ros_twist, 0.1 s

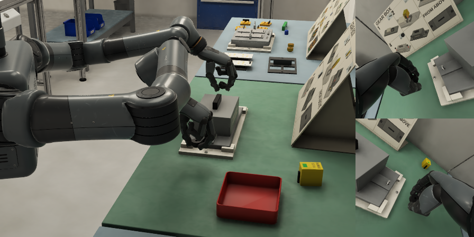R 514 -12 60, 1 1 -100, 87 -49 1, 17, tips 16 28 123, 25 61 124, 6 61 123, -14 43 56. L 680 354 64, 14 -4 -99, -96 24 -14, 16, tips 17 -30 124, 25 -63 125, 6 -63 125, -13 -40 67. Base. Camera 236 -1214 666, 17 90 -40, 98 -19 -1

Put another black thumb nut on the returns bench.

right_twist: {linear: {x: -0.016, y: -0.023, z: -0.109}, angular: {x: 0.01, y: -0.02, z: -0.08}}
right_gripper: {position: 0.002}
right_thumb: {thumb_x: 0.000, thumb_y: 0.000, thumb_z: 0.000}
right_index: {index_x: 0.000, index_y: 0.000, index_z: 0.000}
right_middle: {middle_x: 0.000, middle_y: 0.000, middle_z: 0.000}
right_ring: {ring_x: 0.000, ring_y: 0.000, ring_z: 0.000}
left_twist: {linear: {x: 0.006, y: 0.026, z: -0.107}, angular: {x: 0.01, y: -0.05, z: -0.10}}
left_gripper: {position: 0.016}
left_thumb: {thumb_x: 0.000, thumb_y: 0.000, thumb_z: 0.000}
left_index: {index_x: 0.000, index_y: 0.000, index_z: 0.000}
left_middle: {middle_x: 0.000, middle_y: 0.000, middle_z: 0.000}
left_ring: {ring_x: 0.000, ring_y: 0.000, ring_z: 0.000}
cmd_vel: {linear: {x: 0.000, y: 0.000}, angular: {z: 0.00}}
